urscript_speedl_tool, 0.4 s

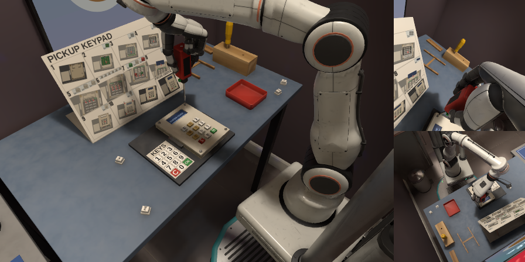R -44 478 751, 0 100 0, 66 -1 75, 36, tips 22 38 176, 34 96 178, 8 93 178, -14 61 79, -31 60 72. Base. Camera 1542, 1 73 69, 100 -1 0

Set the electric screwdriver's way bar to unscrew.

speedl(in_tool([0.002, -0.004, 0.016, -0.02, -0.02, 0.00]), a=5)
rq_move(216)
set_thumb([0.000, 0.000, 0.000])
set_index([0.000, 0.000, 0.000])
set_middle([0.000, 0.000, 0.000])
set_ring([0.000, 0.000, 0.000])
set_little([0.000, 0.000, 0.000])
set_base([0.000, 0.000, 0.000])
